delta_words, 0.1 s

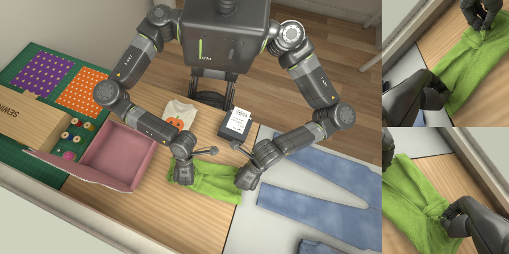R -17 743 86, 0 98 19, -2 19 -98, 0, tips 18 51 120, 20 62 127, 4 53 124, -12 50 122, -28 53 109. L 193 753 74, 9 98 17, 46 -20 87, 0, tips 18 -52 120, 17 -62 127, 4 -51 123, -13 -50 122, -27 -52 109. Base. Camera 779, -1 93 37, 100 1 0

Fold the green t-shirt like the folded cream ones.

R left 1 up 1 near 5 tipnear 4t497488504i501495498m500506501r500510500l500507500 L left 1 up 1 near 5 tipnear 3 tipleft 2t497513503i503505497m500492501r500489500l499492500 B500500500
